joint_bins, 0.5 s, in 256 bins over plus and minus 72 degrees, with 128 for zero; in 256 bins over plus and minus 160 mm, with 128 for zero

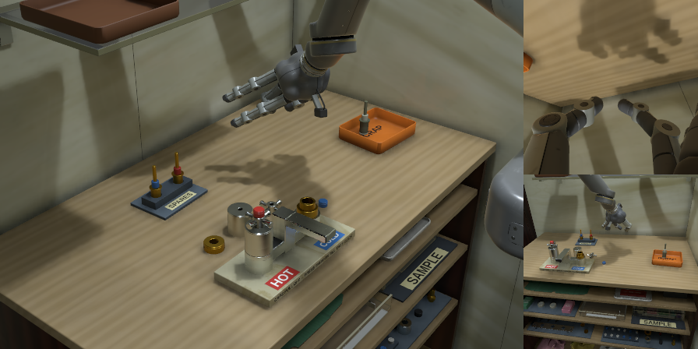R joints 9 64 -20 83 -61 -15 -1, 797 -301 152, 59 -23 -77, 44 89 7, 22, tips 0 -24 176, 30 125 157, 0 21 178, -30 125 157. Torso joints 908. Camera -88 923 860, 53 -68 -51, -79 -61 0

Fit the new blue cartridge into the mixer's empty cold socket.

113 128 130 128 134 133 122 36 128 128 128 128 127 129 128 128 128 128 128 128 128
